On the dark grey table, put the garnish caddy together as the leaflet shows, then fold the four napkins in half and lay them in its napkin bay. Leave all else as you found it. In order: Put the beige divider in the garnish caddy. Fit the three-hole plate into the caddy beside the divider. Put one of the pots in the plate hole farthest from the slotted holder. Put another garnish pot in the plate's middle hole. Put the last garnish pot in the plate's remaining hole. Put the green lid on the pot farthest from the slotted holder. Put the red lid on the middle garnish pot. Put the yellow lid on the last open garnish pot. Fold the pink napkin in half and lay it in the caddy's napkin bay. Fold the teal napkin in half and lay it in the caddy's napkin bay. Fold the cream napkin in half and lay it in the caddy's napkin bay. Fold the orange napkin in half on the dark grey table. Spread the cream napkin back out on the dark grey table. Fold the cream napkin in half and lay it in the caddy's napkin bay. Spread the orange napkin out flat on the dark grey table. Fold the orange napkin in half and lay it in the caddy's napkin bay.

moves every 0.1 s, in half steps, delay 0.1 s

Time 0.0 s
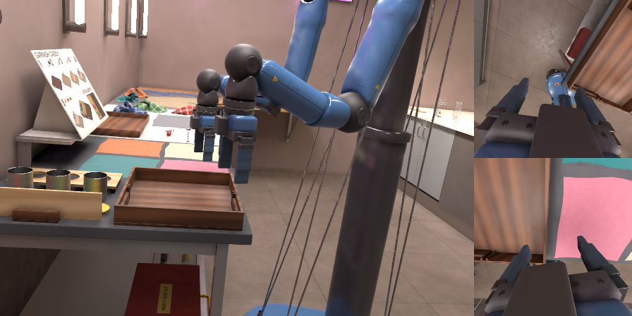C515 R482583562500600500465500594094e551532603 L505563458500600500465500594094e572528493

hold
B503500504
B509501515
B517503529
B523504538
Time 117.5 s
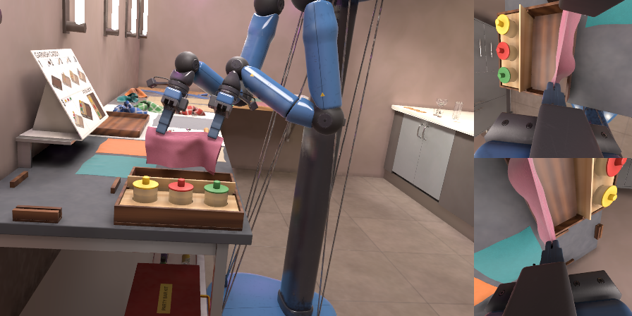C515 R449566551477590462504462408002e506537635 L488566552477590462496538592002e573541551

R506512426499488503500 L505514443499488503500
R507514430498494501500 L506516438501494502500
R508516432 L510516435500498500500
R507518435500500500500 L508516436
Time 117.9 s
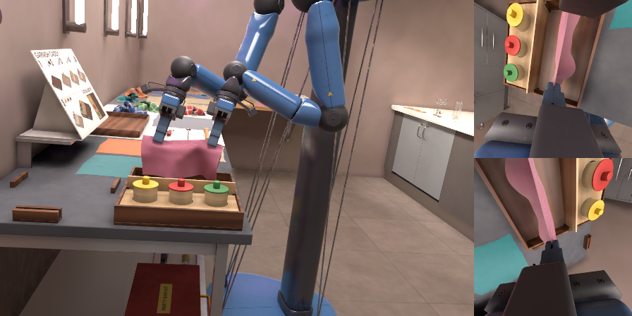C515 R450570534479589461509462408002e503532625 L490570538479590461490538592002e578540557

R506516438 L508518436500500500500
R506516440500500500500 L507518439
R505514447 L507514446499500498500
R504510457500500500500 L505510455499500498500
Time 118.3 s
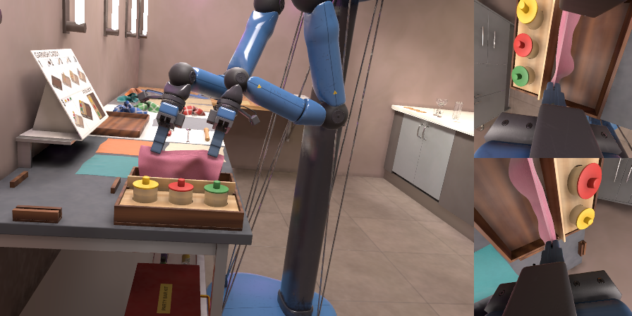C515 R452574521479590461509463408002e501525615 L491574525480590461490537592002e579539566

R502506468 L504508467
R503504477 L503506477
R502504485 L502504485
R502504487 L503502489
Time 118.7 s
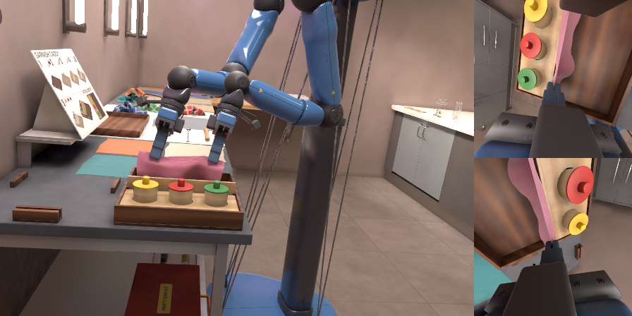C515 R452575515479590461509463408002e500521610 L492575519480590461490538592002e577540569

L503500493
L501500497
hold
hold
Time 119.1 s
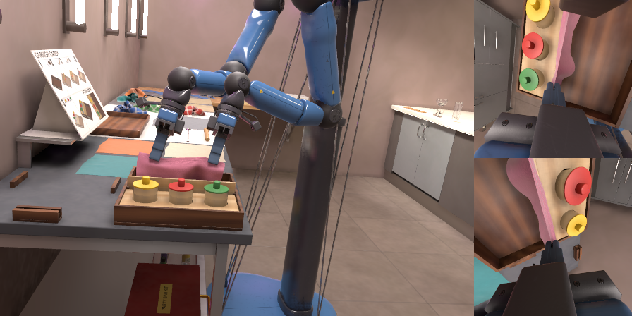C515 R452576515479590461509463408002e500521609 L492576518480590461490538592002e576540570

hold
hold
L501498502
R498498501
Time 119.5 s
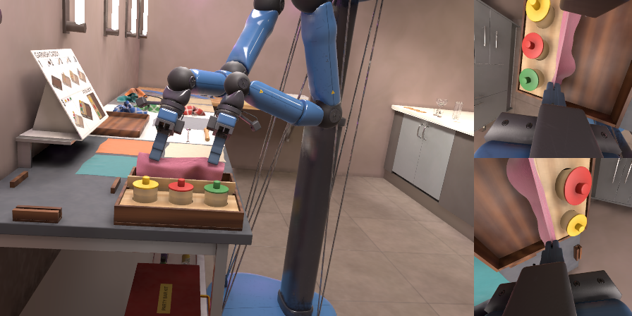C515 R452576515479590461509463408002e500521609 L492575518480590461490538592002e576540570

hold
hold
R500500500
hold
